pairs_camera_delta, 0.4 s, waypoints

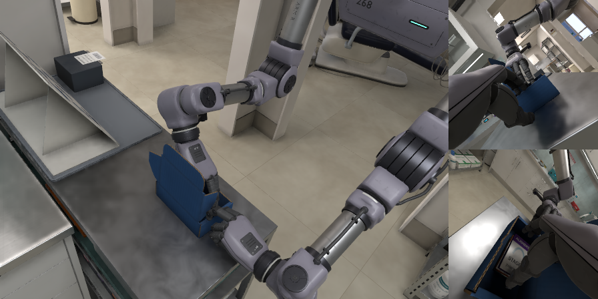R -69 101 819, -24 77 59, 69 56 -46, 96, tips 15 -8 124, 26 106 124, 5 106 125, -11 40 66, -27 38 59. L -11 185 768, -63 10 77, 34 93 16, 50, tips 15 -17 125, 24 -83 126, 5 -82 126, -11 -40 66, -27 -38 59. Base. Camera 697, 15 -72 -68

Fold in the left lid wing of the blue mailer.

R: position x=+0 y=-2 z=+1 rotation rx=+0.4 ry=-0.1 rz=+0.3 thumb thumb_x=+0 thumb_y=-4 thumb_z=-1 index index_x=+0 index_y=+0 index_z=+1 middle middle_x=+0 middle_y=+0 middle_z=+0 ring ring_x=+0 ring_y=+0 ring_z=+0 little little_x=+0 little_y=+0 little_z=+0 | L: position x=+2 y=+5 z=+10 rotation rx=-0.9 ry=+0.9 rz=-1.0 grip=-18 thumb thumb_x=+0 thumb_y=+0 thumb_z=+0 index index_x=-2 index_y=+21 index_z=-3 middle middle_x=+0 middle_y=+16 middle_z=-2 ring ring_x=+0 ring_y=+0 ring_z=+0 little little_x=+0 little_y=+0 little_z=-1
